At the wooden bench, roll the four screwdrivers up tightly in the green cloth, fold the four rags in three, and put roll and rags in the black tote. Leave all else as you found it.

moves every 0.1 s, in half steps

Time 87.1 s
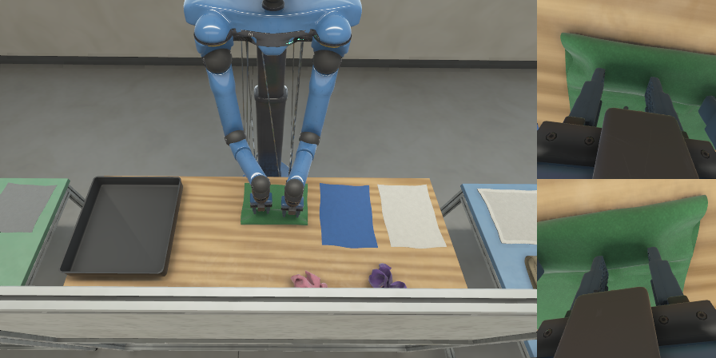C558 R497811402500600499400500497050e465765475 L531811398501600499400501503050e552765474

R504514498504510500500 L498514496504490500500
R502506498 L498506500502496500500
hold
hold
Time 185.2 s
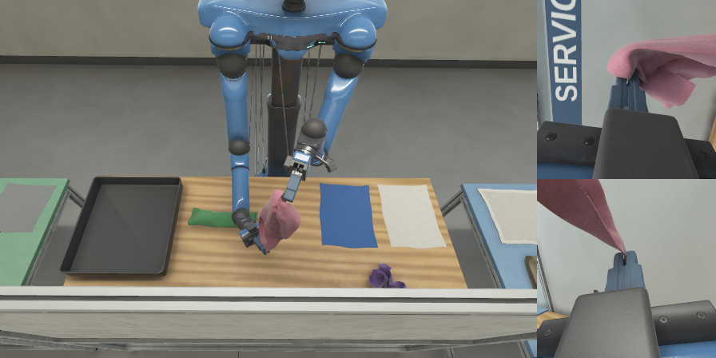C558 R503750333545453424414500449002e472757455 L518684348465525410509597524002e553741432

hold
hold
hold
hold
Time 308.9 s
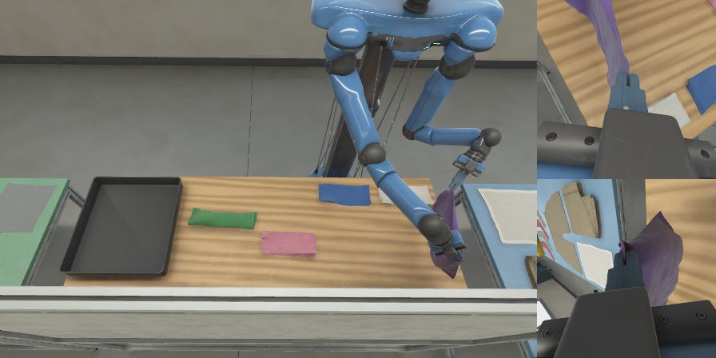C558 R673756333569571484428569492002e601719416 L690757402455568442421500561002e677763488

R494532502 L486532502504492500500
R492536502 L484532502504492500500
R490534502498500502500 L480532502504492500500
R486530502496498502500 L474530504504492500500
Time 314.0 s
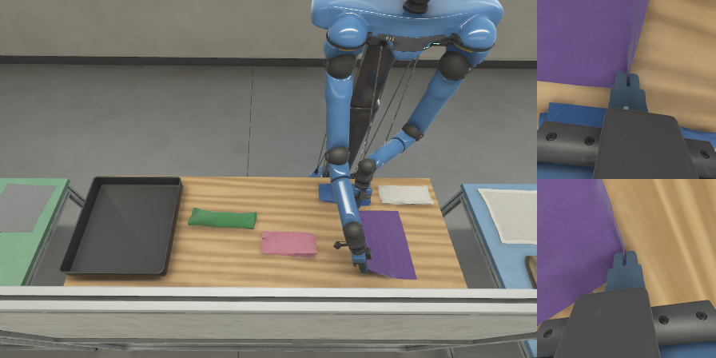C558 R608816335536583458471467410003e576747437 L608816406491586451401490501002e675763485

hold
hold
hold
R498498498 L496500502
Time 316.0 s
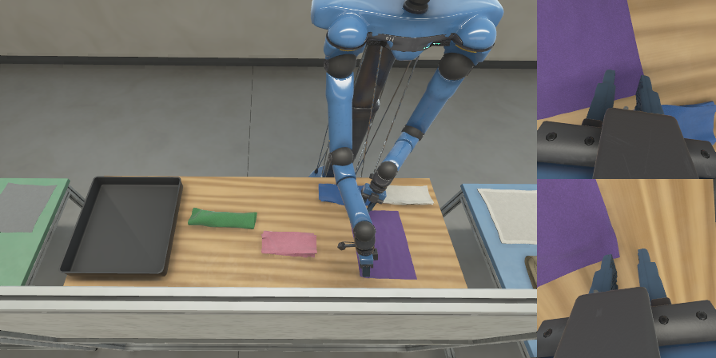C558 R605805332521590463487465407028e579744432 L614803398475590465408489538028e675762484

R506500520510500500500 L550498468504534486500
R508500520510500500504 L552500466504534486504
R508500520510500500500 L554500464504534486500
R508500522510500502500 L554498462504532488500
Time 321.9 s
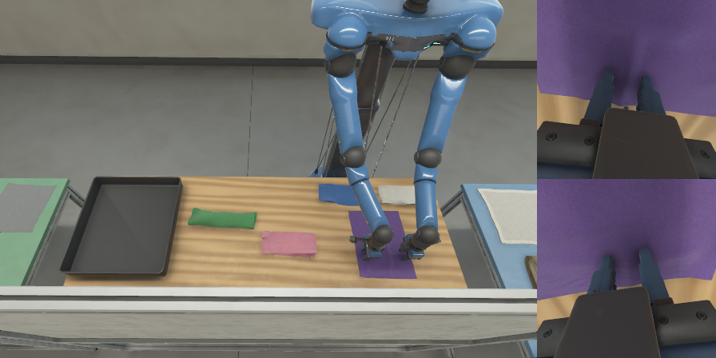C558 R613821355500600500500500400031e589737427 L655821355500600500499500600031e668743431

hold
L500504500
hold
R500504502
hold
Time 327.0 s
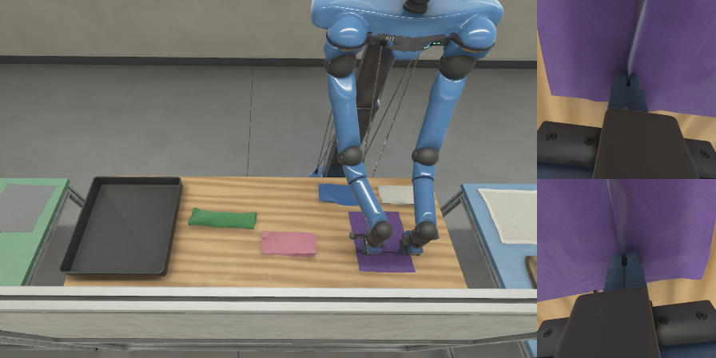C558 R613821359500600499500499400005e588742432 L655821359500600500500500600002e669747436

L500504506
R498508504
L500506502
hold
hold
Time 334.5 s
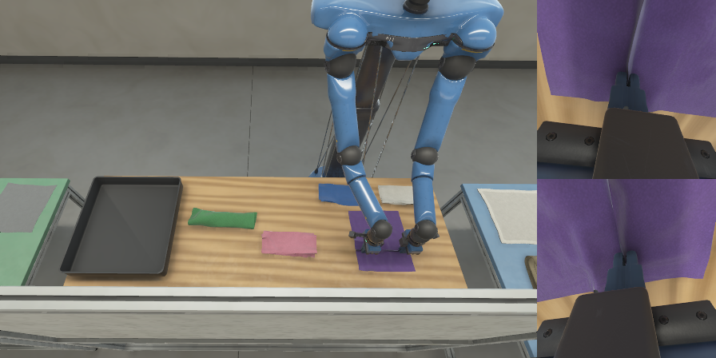C558 R613821360500600498500498400002e587744435 L655821360500600498500502600002e669748438

R498478526488500500500 L498474524488500500500
R500472530486500500500 L498470528486500500500
R500472530486500500500 L500470528486502500500
R500472528484500500500 L500472528486502500500
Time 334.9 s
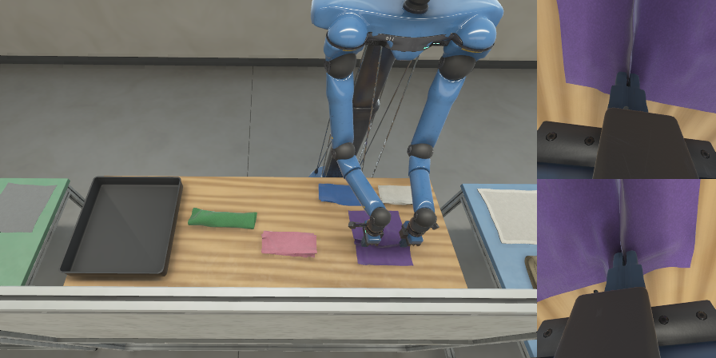C558 R612815366500599488500488401002e584752447 L655815365500599488500512599002e670755450

R498474528482500500500 L500474528484500500500
R498474530480500500500 L500474528480500500500
R500474532478500500500 L498472530478500500500
R498476534478500500500 L498474534478500500500
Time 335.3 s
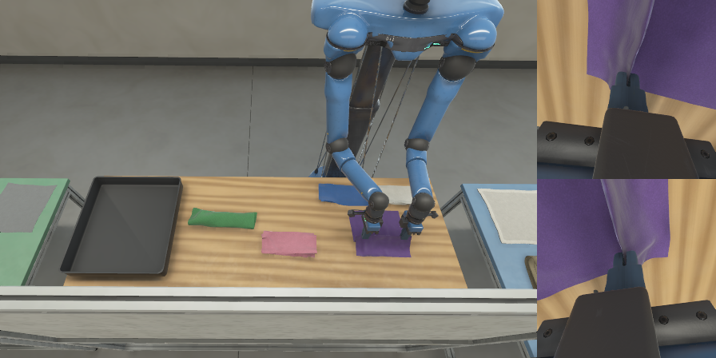C558 R612810372500596473500473404002e581758461 L655809371500597474500526597002e672760464

R498478534478500500500 L498478536478500500500
R498486536478500500500 L500484536478500500500
R500492536478500500500 L500490536476500500500
R500496538478500500500 L498496538476500500500
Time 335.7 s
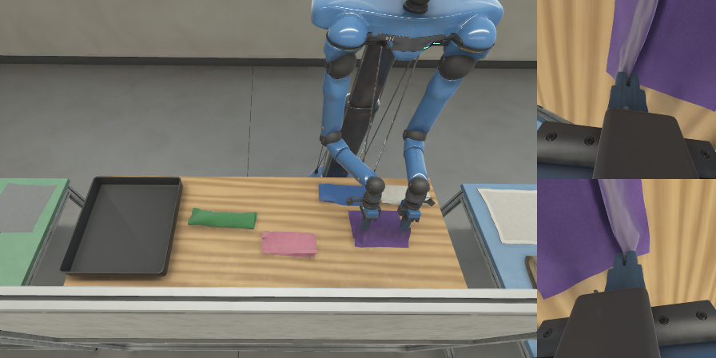C558 R612806380500591457500457409002e575762476 L655805380500591458500542591002e676762481

R500498538476500500500 L498498538476500500500
R498500538476500500500 L500500540478500500500
R498506538478500500500 L500506538478500500500
R498514538480500500500 L500514536478500500500
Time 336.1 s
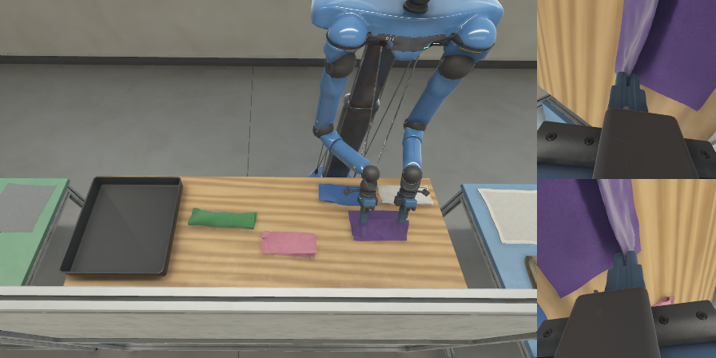C558 R612806388500582442500442418002e568762489 L655805388500582443500557582002e681762497

R498518536480500500500 L498518536480500500500
R500520532482500500500 L498520534480500500500
R500520530482500500500 L498520532482500502500
R498520530486500500500 L500520530486500500500
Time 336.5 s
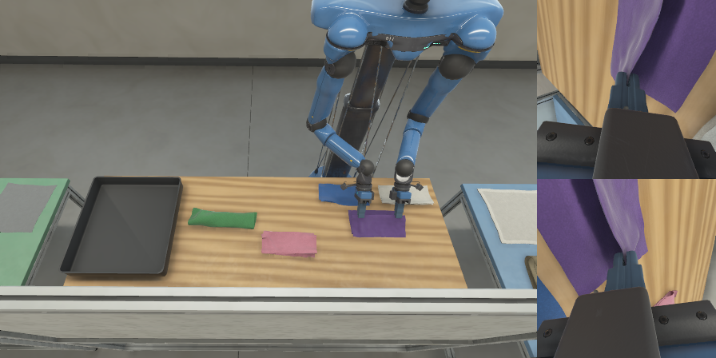C558 R611810396500573431499431427002e561761497 L654809396500573432500568573002e687759508

R498518528490500500500 L500518528490500500500
R500516526492500500500 L500516526492500500500
R500518524494500500500 L500516524492500500500
R498518522494500500500 L500518522492500500500
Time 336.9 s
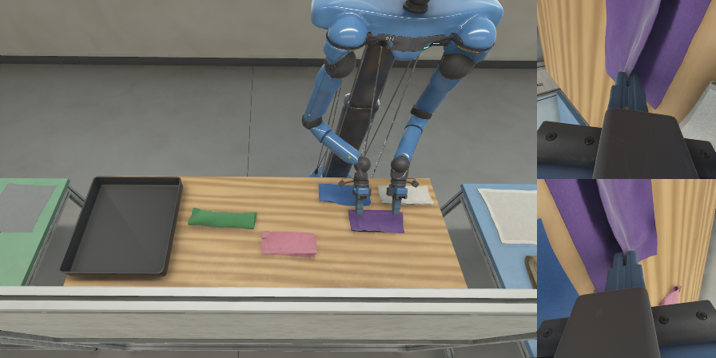C558 R611814402500568427499427432002e556760500 L654813401500568427500573568002e692757513

R498516520492500500500 L500516520492500500500
R500512514494500500500 L500510514494500500500
R500506508 L500508510496500500500
R500502504498500500500
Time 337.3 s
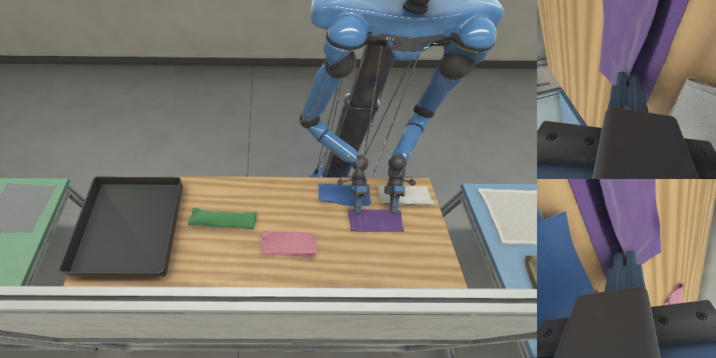C558 R611817405500565424500424435002e553760501 L654816405500565424500576565002e695756515

hold
hold
hold
R500498502 L500498502
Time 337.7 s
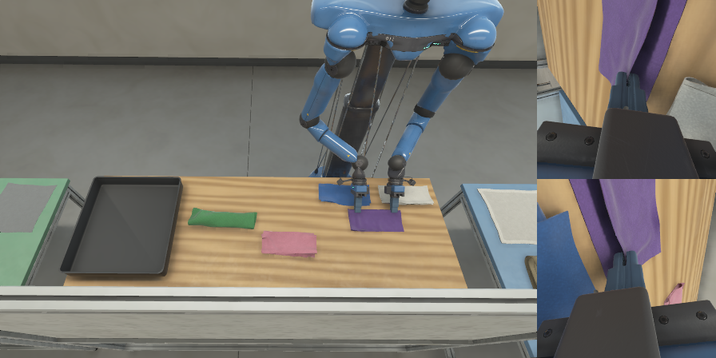C558 R611817405500564424499424436002e553760501 L654816405500565424500576565002e695756515

R500496504 L500498504
R500494506 L500500506
R500494506500500500512 L500500506500500500512
hold
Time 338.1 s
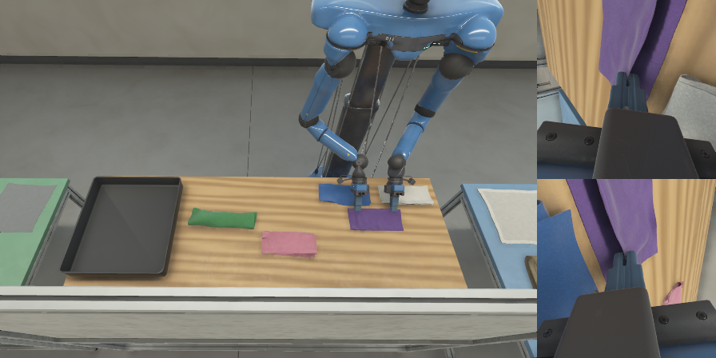C558 R611816406500564424500424436002e552760502 L654816406500565424500576565005e696756515

hold
hold
hold
hold
R500500502 L500500502
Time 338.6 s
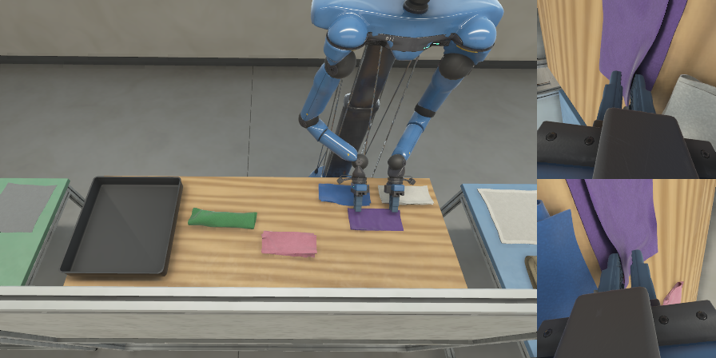C558 R611816406500564424499424436014e552760502 L654816406500565424500576565014e696756515

R500500506 L500500506
R500500514 L500498514
R500498526 L500498526
R500496534 L500498534
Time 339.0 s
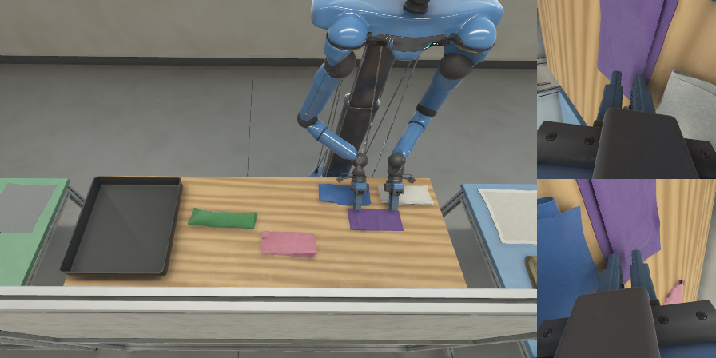C558 R611816409500565424499424436014e550759502 L654816409500565424500576565014e699755516

R500494532 L500496532
R500494524502500500503 L500494524502500500503
R498492512510500500500 L500492512510500500500
R500490502520500500507 L500490502520500500507
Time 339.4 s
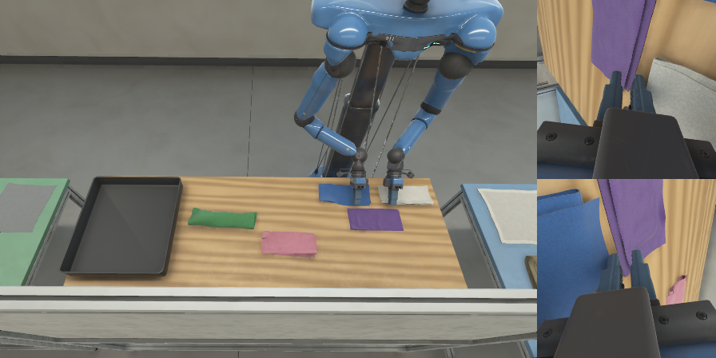C558 R611814415500567426500426433014e547758502 L654815415500567426500574567015e703753518

R500486494528500500500 L500484494526500500500
R500482492532500500511 L500482492530500500504
R500480490532500500500 L500482490532500500500
R500482488532500500503 L498482488534500500503
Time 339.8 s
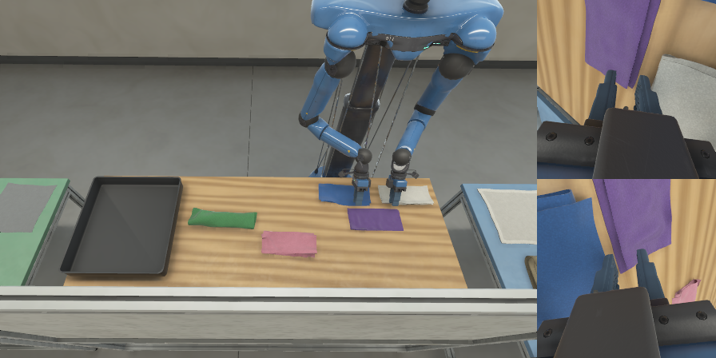C558 R611811413500582442499442418025e553760502 L654811413500581442500558581025e694756516

R500488488532500500500 L500486488534500500500
R500492488532500500500 L500492488532500500503
R500496486532500500500 L500498488532500500500
R500500486532500500505 L500500488532500500500
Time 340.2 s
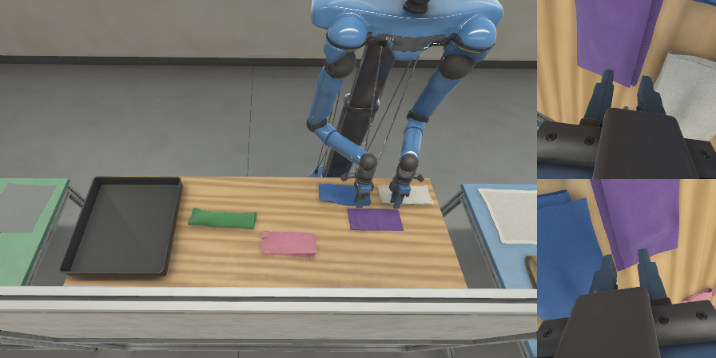C558 R611809411500593464500464407028e563762495 L654809411500593464500536593031e685760505

R500502486532500500500 L500502486532500500500
R500504486532500502500 L500504484532500500504
R500508484532500502500 L500508484532500500500
R500510484530500500503 L500510484532500500500
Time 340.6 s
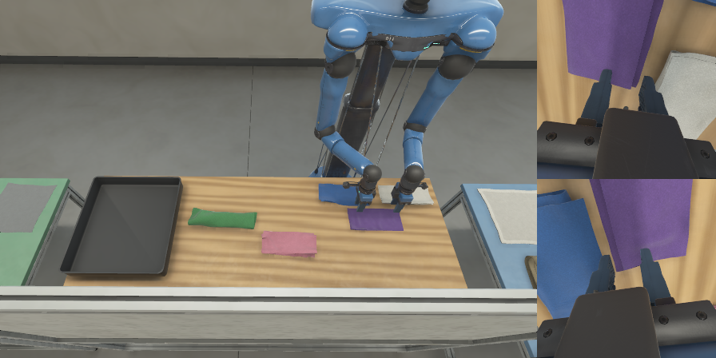C558 R611810407500599488500488401033e572762483 L654810407499599487500513599035e678762490

R500506488524500500500 L500506488524500500500
R500504494514500500500 L500502494514500500500
R500502498506500500500 L500502498
L500500502
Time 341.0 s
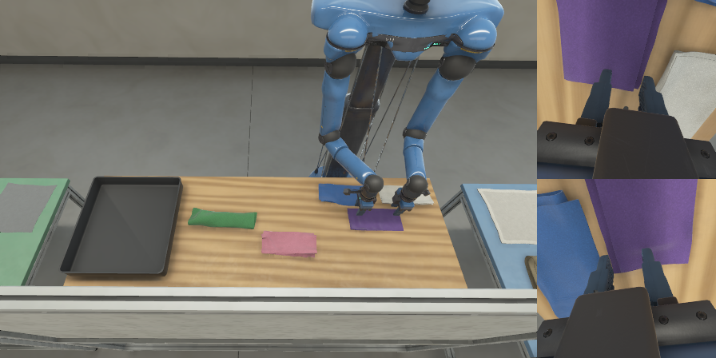C558 R611811405500600500500500400036e575762476 L654811405499600500500500600035e676762482

hold
hold
R500506498 L500506496
R500512494500500500503 L500512494500500498503
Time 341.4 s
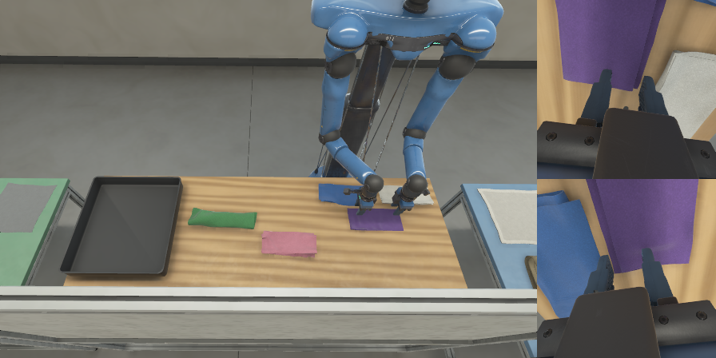C558 R611812405500600500500500400036e575762476 L654812405499600500500500600035e676762482

R498518490 L502520490
R498524490500500500504 L502526488500500500505
R498526492 L502524492
R498522494 L502520496
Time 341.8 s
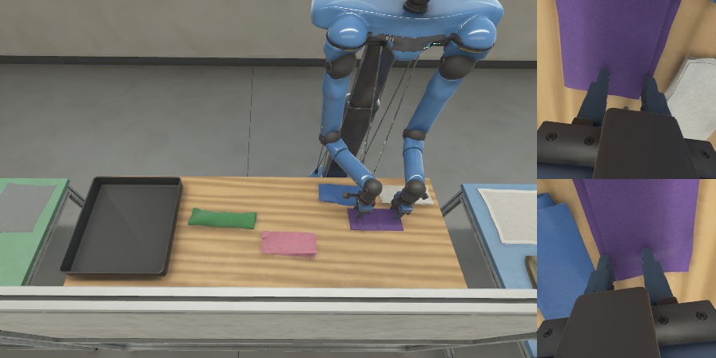C558 R611817403500600500500500400036e575762475 L655817403500600500500500600040e676762480

R500516498 L502518498
R500512500 L500514500
R500508500 L500508500
R500504500 L500504500
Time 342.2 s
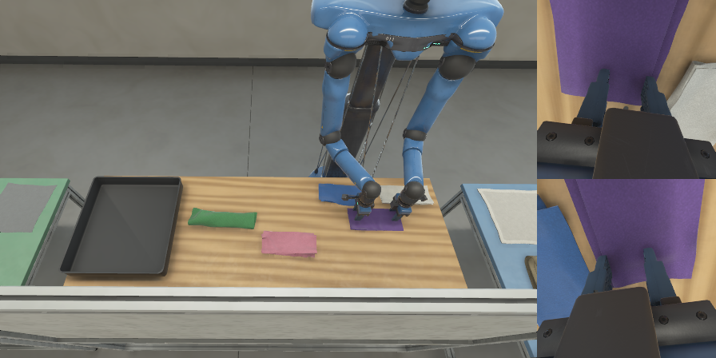C558 R611820403500600500500500400040e575762475 L655820403500600500500500600040e676762480

hold
R500500500
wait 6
R500498502
hold
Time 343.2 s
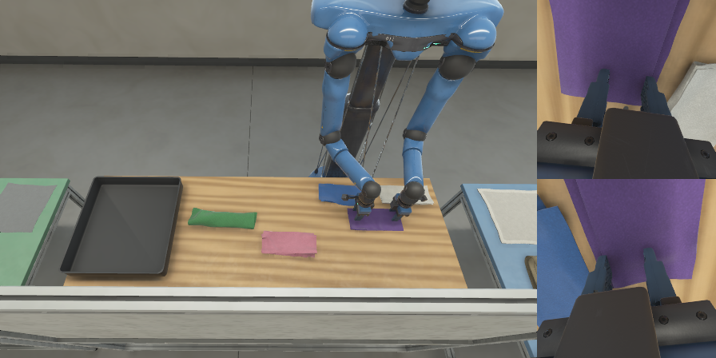C558 R611820403500600500500500400040e575762475 L655820403500600500500500600040e676762480

hold
hold
R500502500 L500502500
R500506500 L500504500
R500508500
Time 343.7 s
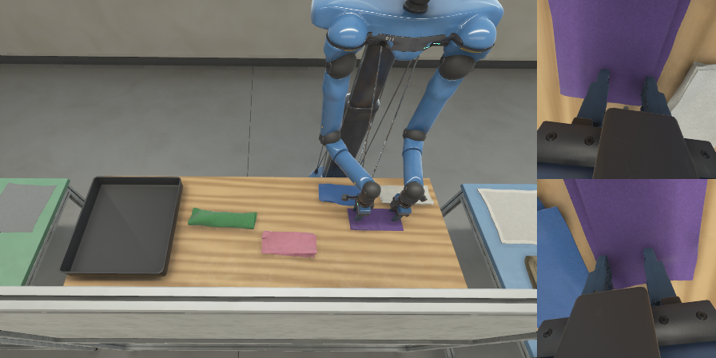C558 R611821403500600500500500400040e575762475 L655821403500600500500500600040e676762480

R500508500
R500508500 L500502500
hold
R500506500500500500494 L500502500500500500494
R500506502 L500502502
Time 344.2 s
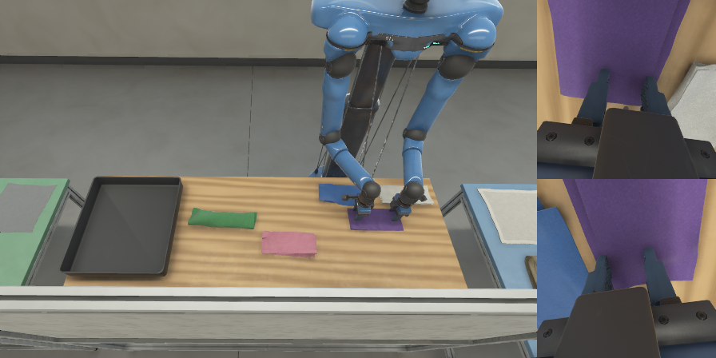C558 R611821403500600500500500400040e575762475 L655821403500600500500500600040e676762480

R500506504500500500490 L500504504502500500490
R500504506 L500502506
R500506506502500500494 L500502504500500500494
R500506506 L500504504
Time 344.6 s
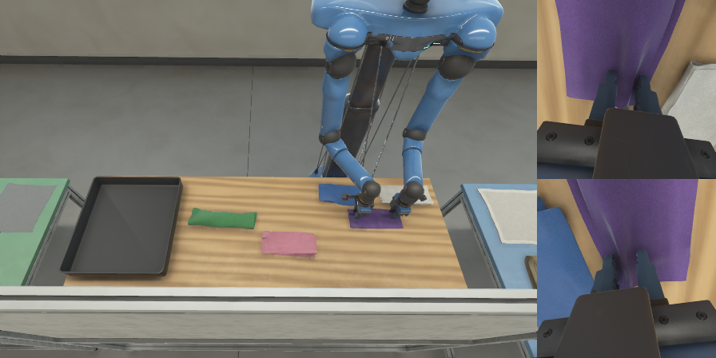C558 R611821404500600500500500400025e575762475 L655821404500600500500500600024e676762481

R500506506500500500495 L500502504500500500495
R500506508 L500502506
R498506508502500500495 L500504504500500500495
L500502504
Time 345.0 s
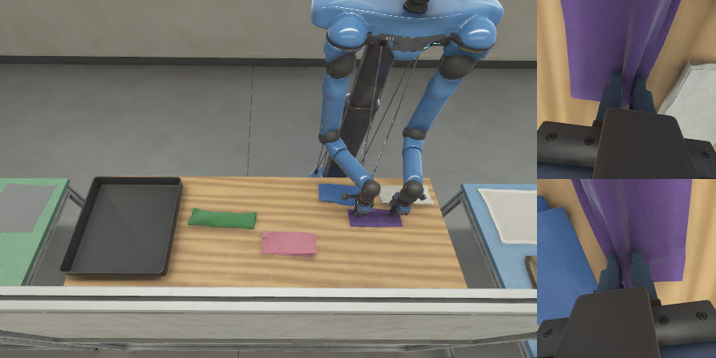C558 R611821404500600499500499400016e575762476 L655821405500600500500500600015e676762482

R500506508502500500492 L500502506502500500492
R500506510500500500492 L500502508502500500493
R498506512 L500502508500500500495
R498506512 L500502510500500500495
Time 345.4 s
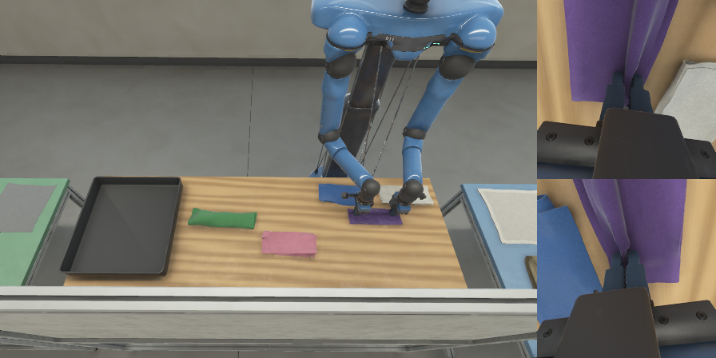C558 R611821406500600499500499400007e574762477 L655821406500600500500500600010e676762483

R500506512 L500502508500500500495
hold
R498506504 L500504502
hold
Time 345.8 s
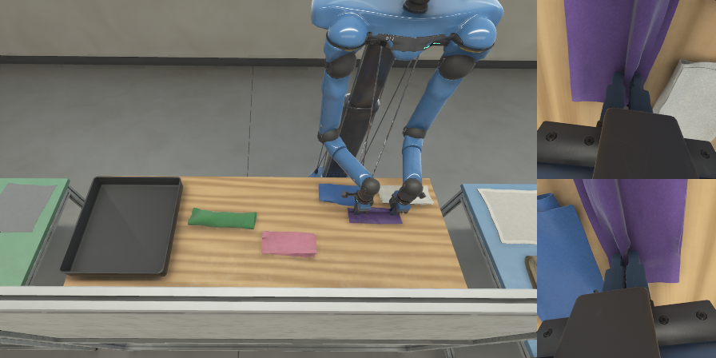C558 R611821407501600499500499400007e574762478 L655821407501600500500500600009e676762484

L500502502
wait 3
R498504502502500502497 L500500500
R498502502 L500498498
R498500500 L500496498
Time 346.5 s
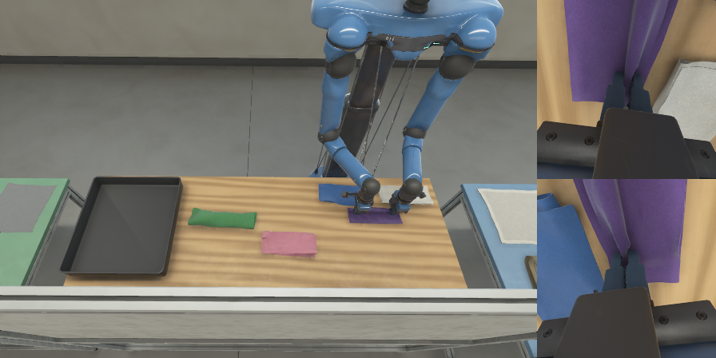C558 R611821407500600500500500400007e574762478 L655820407500600500500500600009e676763484

R500496500 L500494498
R500494498 L500496498
R500494498 L500496496
R500494498 L502494496
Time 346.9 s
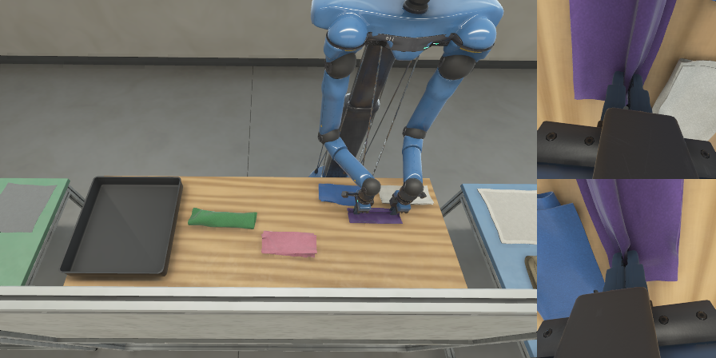C558 R611820406500600500500500400005e574762477 L655819406500600500500500600008e676762483

R500494498 L502494498
L500496500
hold
hold
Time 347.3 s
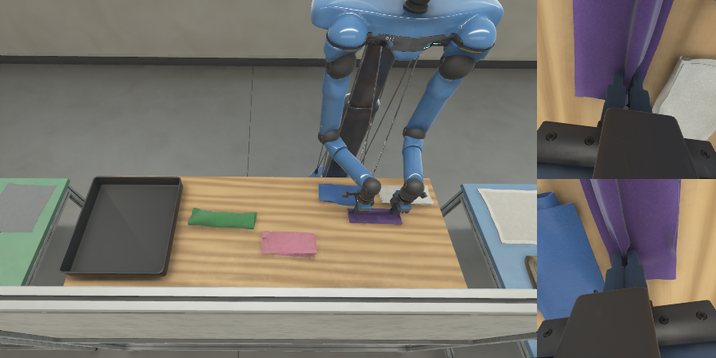C558 R611819406500600500500500400005e574762477 L655818406500600500500500600008e676762483

R500496496498500500500 L500496498
R500492492 L500492492498500500500
R500482486494500500500 L500482486494500500500
R498472480492500500500 L498474480492500500500
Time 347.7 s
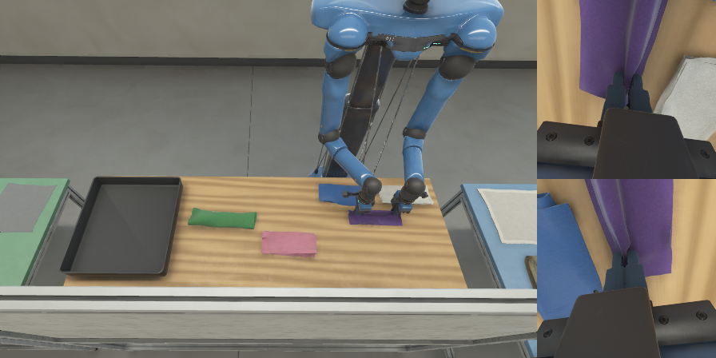C558 R611816404500600497500497400005e575762477 L655816404500600497500503600008e676762482

R498468478490500500500 L498468476490498500500
R496464474490500500500 L496464472490498500500
R496460472486500500500 L496458470486500500500
R494454470482500500500 L494454470482500500500
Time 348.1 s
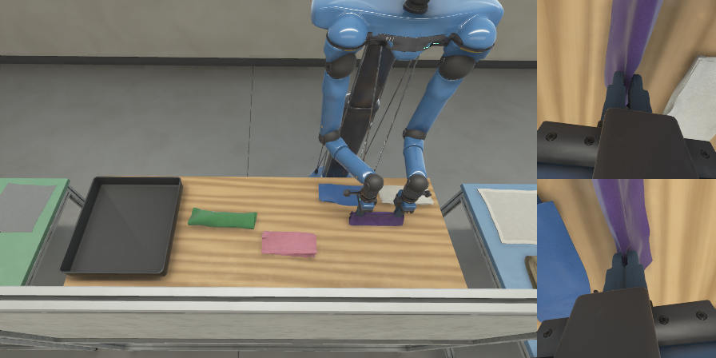C558 R610808398500599488500488401005e575762476 L654807397500599488500512599008e676762480

R492450468482500500500 L492450470482500500500
R490446466482500500500 L490446466482500500500
R486444464480500500500 L486446464480500500500
R484448462480500500500 L484448462480500500500
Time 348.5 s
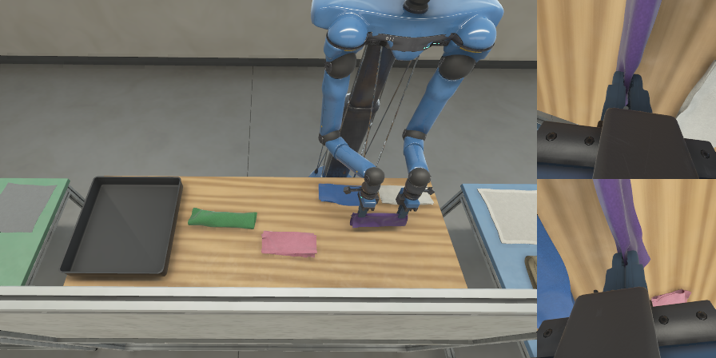C558 R607796390500596474500474404005e575762475 L651796390500596473500527596008e675762479

R484454458482500500500 L484454458484500500500
R484458454486500500500 L484458456486500500500
R482462452488500500500 L484462452488500500500
R482464450488502500500 L482464450490500500500
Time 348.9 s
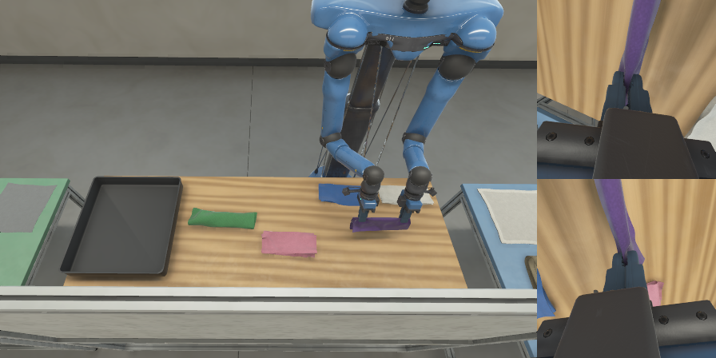C558 R603787380500593464500464407005e576761472 L648786380500593464500536593008e672761472

R478464448488502500500 L478466448490500500500
R476466446488500500500 L476468446488500500500
R474470442488500500500 L474470444488500500500
R474474444490500500500 L474474444490500500500
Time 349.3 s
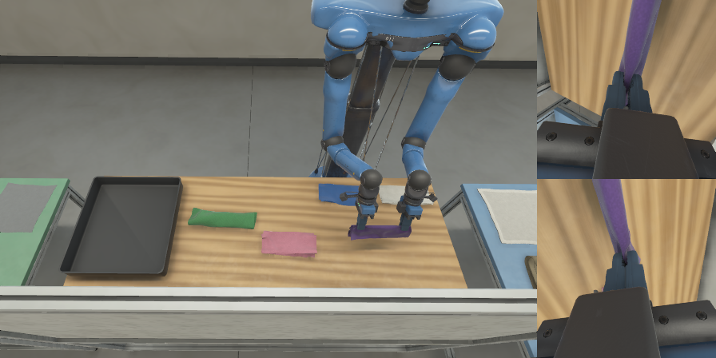C558 R598780368501590456500456410005e577760465 L642780368500590456500544590008e668759463

R480480456492500500500 L480480456492500500500
R488488472494500502500 L488488472494500502500
R494494488
R498498498498500500500 L500496498
